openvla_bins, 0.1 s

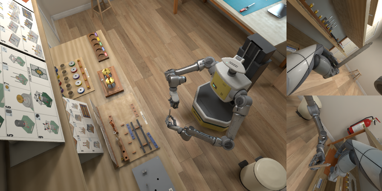R 250 85 1595, -25 63 73, 39 76 -52, 21, tips 15 25 122, 17 77 123, 7 47 80, -11 44 71. L 251 204 1743, -17 -83 54, 98 -18 3, 8, tips 16 -38 134, 26 -63 136, 7 -62 135, -11 -47 60. Base. Camera 2061, -8 -51 -85

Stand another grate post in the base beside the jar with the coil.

126 131 128 134 142 125 51 128 128 128 128 128 128 128 128 128 128 128 128 128 128 128 128 128 128 0 128 128 128 128 128 128 128 128 128 128 128 128 128 128 128
